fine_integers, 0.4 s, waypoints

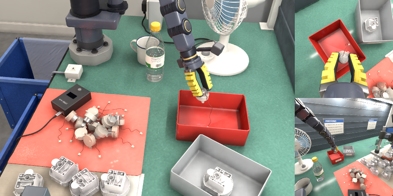R 327 411 145, 35 43 -83, 78 -62 1, 21. Camera 1007 341 724, -73 -9 -68, -12 99 0
32688,41123,14470,-25135,-12179,-7614,2094

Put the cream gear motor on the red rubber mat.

30540,33820,20470,-23555,-14250,-6979,1553
